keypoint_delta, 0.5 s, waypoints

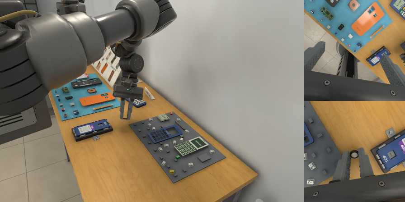R -81 466 664, -8 90 -42, -96 -19 -21, 17. L -313 212 878, 0 100 0, 89 0 -45, 110. Base. Camera 1384, 3 51 86, 100 -5 0

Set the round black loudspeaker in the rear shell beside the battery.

R416496457494518599520526568 L500500500 B501500500
